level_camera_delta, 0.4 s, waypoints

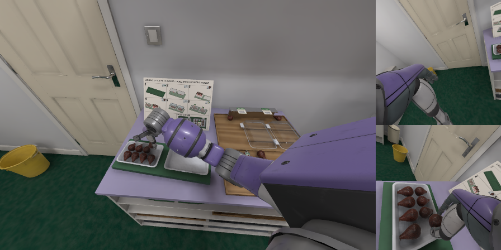R -170 487 399, 4 100 -6, -59 7 81, 18, tips 15 24 124, 15 70 125, 6 44 63, -10 42 56. L -546 179 -119, 0 100 0, 57 0 -82, 96, tips 15 12 123, 21 -106 124, 4 -106 125, -13 -107 122. Base. Head -34 42. Camera 1359, 0 68 74, 100 0 0

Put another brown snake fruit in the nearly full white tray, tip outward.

R500537501503499499485t501510498i501489498m500500501r500500500 L500500500 E501500
